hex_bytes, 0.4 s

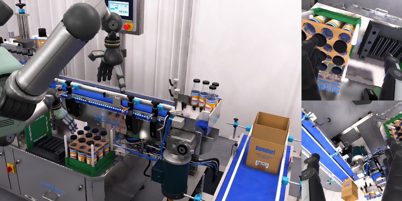R -134 417 1100, 0 100 1, -59 -1 81, 126, tips 0 -75 145, 23 74 147, 0 74 147, -23 74 147. L -485 887 1547, 18 98 10, -94 14 31, 126, tips 0 73 146, 23 -71 147, 0 -71 147, -23 -71 147. Base. Camera 1146, 2 40 91, 100 -4 0

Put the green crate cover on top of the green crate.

80080080080080080000080080080080080080080080080080080080067898B88369C54B72A3AE8007717FD8008B37F98008B57FF8008B37F8800800800
